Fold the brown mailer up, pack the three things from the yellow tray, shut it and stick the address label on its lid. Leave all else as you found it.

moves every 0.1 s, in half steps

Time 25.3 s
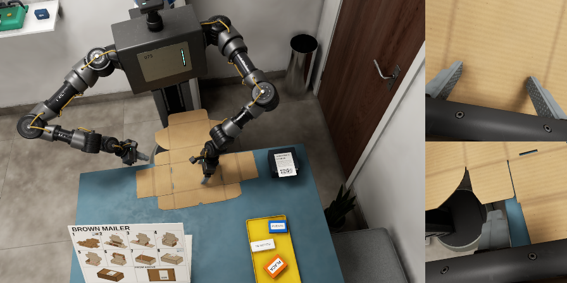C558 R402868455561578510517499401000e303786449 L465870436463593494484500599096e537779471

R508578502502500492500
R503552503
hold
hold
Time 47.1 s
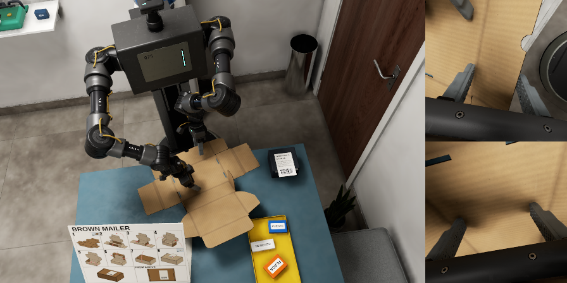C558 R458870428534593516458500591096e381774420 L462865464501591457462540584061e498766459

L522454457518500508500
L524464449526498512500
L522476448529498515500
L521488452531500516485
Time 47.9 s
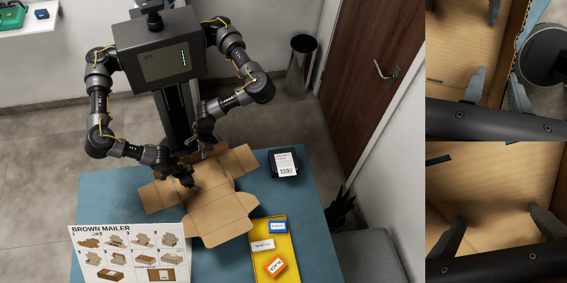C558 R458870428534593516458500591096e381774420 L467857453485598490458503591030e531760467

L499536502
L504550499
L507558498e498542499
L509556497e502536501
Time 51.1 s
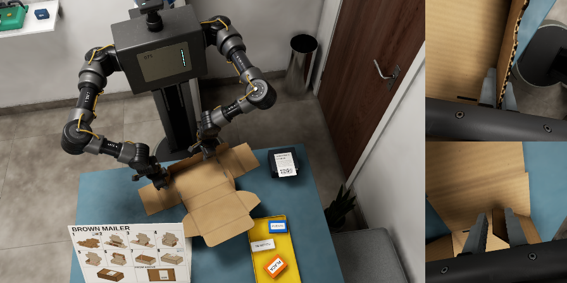C558 R426864420516598508458500591026e364762419 L469869455484598493458500591002e532769468

R573500508
R569500522
R555500540e551502503 Le500502500
R538500552
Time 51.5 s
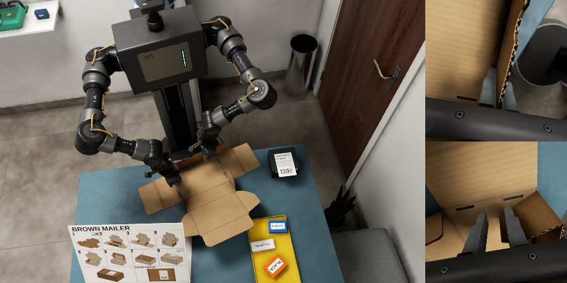C558 R440864424516598507458500591026e376763419 L469869455484598493459500591002e532769467

R523498560
R514498557
R505500537
hold
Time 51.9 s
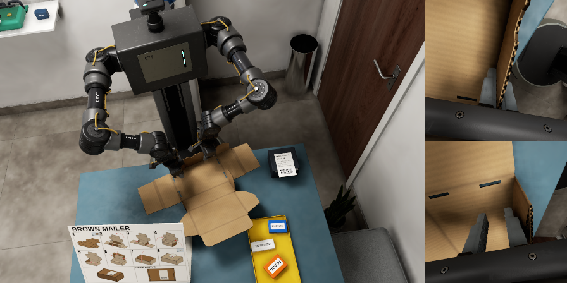C558 R443864433516598507458500591026e380764420 L469869455484598493459500591002e532769467

hold
hold
R513498471
R526498443
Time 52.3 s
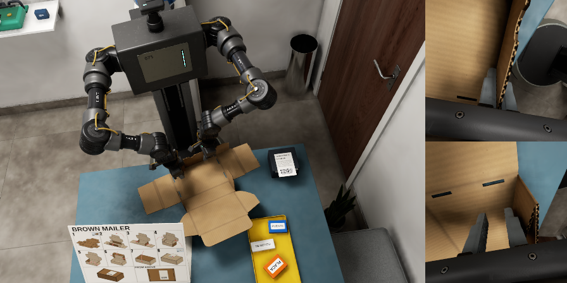C558 R443864432516598507458500591026e380764420 L469869455484598493459500591002e532769467

R537498423
R532494430500500500474
R511464466501500498500e502468501
R487432507501500496500
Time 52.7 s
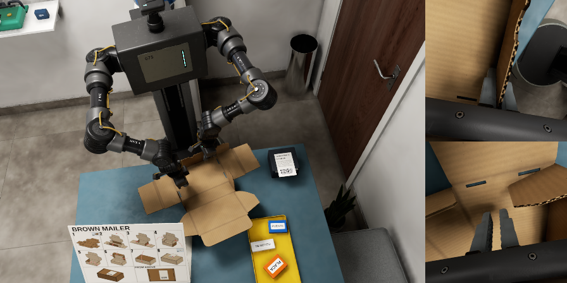C558 R448859420516598508458499591005e384762420 L469869455484598493459499591002e532769467

R466418529502500494500
R454428527503500490500
R437454507507500485500
R420480488510500482500
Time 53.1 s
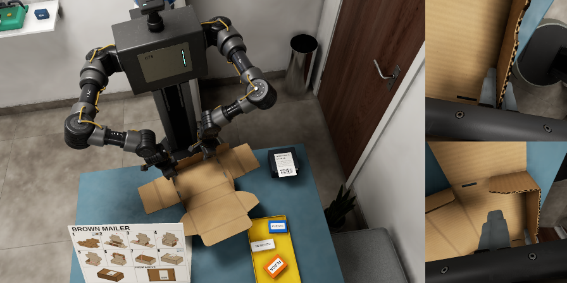C558 R439847424523597510458500591000e370753420 L469869455484598493459500591002e532769467

R407496477510500480500
R403500476511500478500e362514520
R406508471508500480500
R410518466508500480500
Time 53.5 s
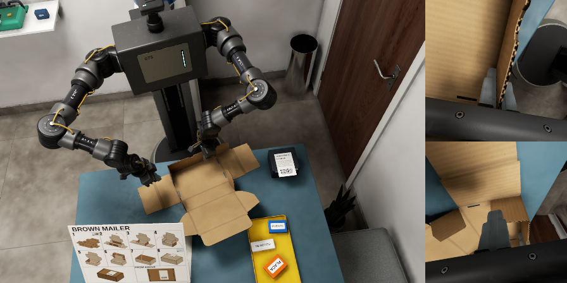C558 R420848418537592516458500591000e344756423 L469869455484598493459500591002e533769467

R413528462510500482500
R414530460510500482500 L500498500499500502500
R412530460510500482500 L500488500497500510500
R410528459508500482500e439526527 L502478501493500517500
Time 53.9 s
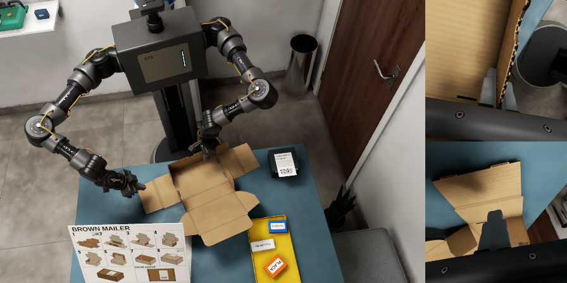C558 R405853411546586522458500591000e327763428 L469868455483598492459500591002e534769468

R412528460508500482500e454524525 L502480501493500515500
R420532462507500483500e471524520 L502490501497500510500
R452558472505500489500e499538504
R488578484e524546489
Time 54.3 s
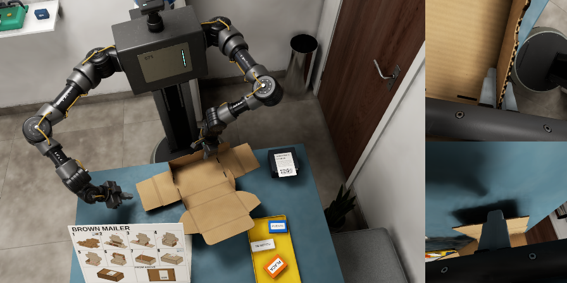C558 R390862404556579526458500591000e321768432 L469866455477597490459500591002e539769471

R532564506500500500500
R555526519
R550476522496502505500
R529444515495500509500
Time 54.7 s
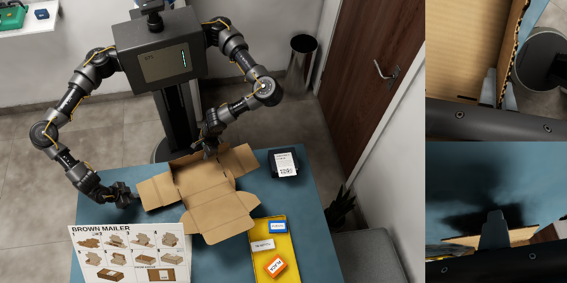C558 R398867407555580526458500591000e326773430 L470866455477597490459500591002e539769471

R518426508494500513500
R524428512493500515500
R531430514493500515500
R539434516493500515500
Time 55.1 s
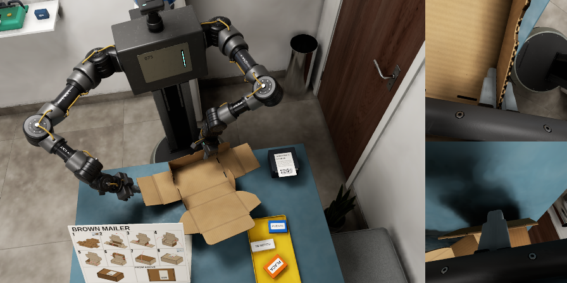C558 R403852409547586521459500591000e325763429 L470866455477597490459500591002e539769471

R542436519493500515500e529444488
R542442519493500515500e533448487 L497502501500500500500
R527470513498500506500 L497514501504500493500
R505502504503498499500 L498524499509500486500
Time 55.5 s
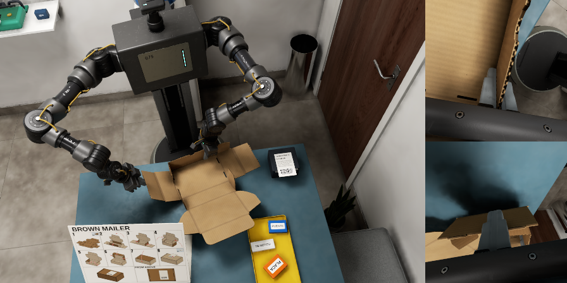C558 R409843412541589518459500591000e330755427 L470867455479597491459500591002e538769470

R458522481501500503500 L496520499508500488500
R429520467495500511500
R465488485490500518500 L499502502
R533458516489500522520 L503500503500500500500
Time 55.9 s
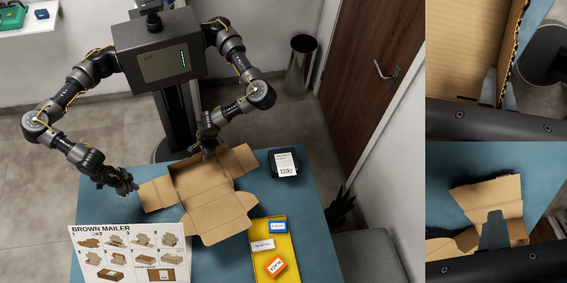C558 R401844408534593515458500591000e328755428 L469869455484598493459500591002e533769468

R587460536492500520500e584456472
R605484539493500517500e604474468 L504502501
R606510537496498513500e615488469
R606520537495500511500
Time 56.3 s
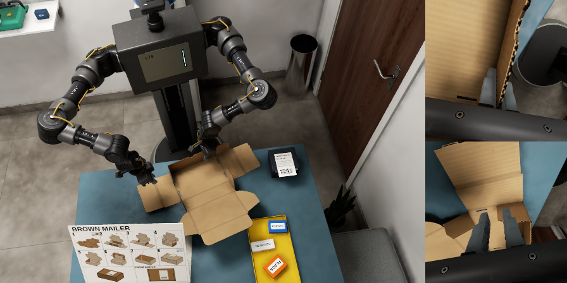C558 R421842416524597511458500591020e346749423 L469869455484598493459500591002e532769467

R605524539495500509500
R601520538495500509500
R568512525
R530504511
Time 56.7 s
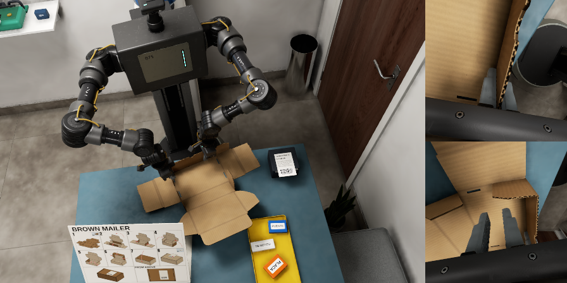C558 R437845422518598509458500591020e368751420 L469869455484598493459500591002e532769467

R502500501
R496500499
hold
hold
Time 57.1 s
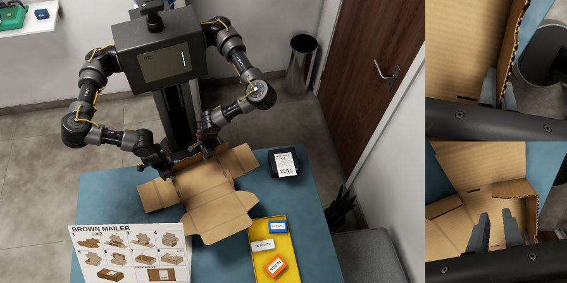C558 R437845422519598509458500591020e368751420 L469869455484598493459500591002e532769467

R541512504499500504510
R577524507498500506500e593510504
R597530518498500508500
R583524528496500505500
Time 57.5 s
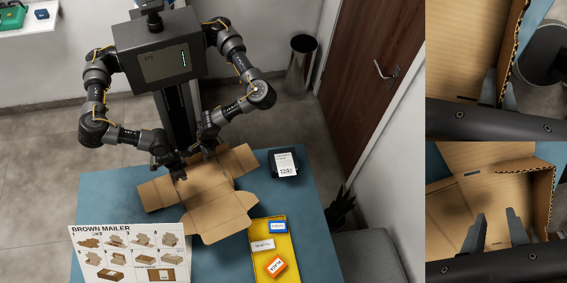C558 R448849423516598508458500591030e382753421 L469869455484598493459500591002e532770467

R538508558
R493494584498500499494
R467488599501500498500
R466498594e485498495
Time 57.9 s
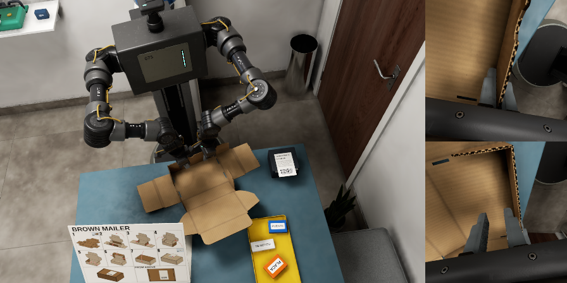C558 R450849440515599507458500591024e387754421 L469869455484598493459500591002e533769467

R480534563e497524495
R494572527500500500494e506552495
R498596506e509572497
R499592497
